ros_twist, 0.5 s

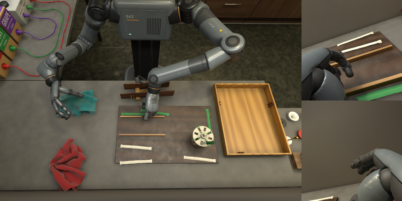R 524 -311 188, 36 81 -47, 92 -23 32, 96, tips 17 -13 122, 29 106 123, 6 107 125, -18 107 121. L 508 3 43, 15 -32 -94, -98 -17 -10, 24, tips 17 -19 108, 26 -74 109, 6 -44 75, -13 -40 66. Base. Camera 843 26 945, -41 1 -91, -1 100 2

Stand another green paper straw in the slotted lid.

right_twist: {linear: {x: 0.000, y: 0.000, z: 0.000}, angular: {x: 0.00, y: 0.00, z: 0.00}}
right_gripper: {position: 0.096}
right_thumb: {thumb_x: 0.000, thumb_y: 0.000, thumb_z: 0.000}
right_index: {index_x: 0.000, index_y: 0.000, index_z: 0.000}
right_middle: {middle_x: 0.000, middle_y: 0.000, middle_z: 0.000}
right_ring: {ring_x: 0.000, ring_y: 0.000, ring_z: 0.000}
left_twist: {linear: {x: -0.019, y: 0.163, z: 0.027}, angular: {x: -0.13, y: 0.18, z: -0.16}}
left_gripper: {position: 0.015}
left_thumb: {thumb_x: -0.001, thumb_y: -0.002, thumb_z: 0.000}
left_index: {index_x: 0.000, index_y: 0.008, index_z: 0.000}
left_middle: {middle_x: 0.000, middle_y: 0.000, middle_z: 0.002}
left_ring: {ring_x: 0.000, ring_y: 0.000, ring_z: 0.002}
cmd_vel: {linear: {x: 0.000, y: 0.000}, angular: {z: 0.000}}
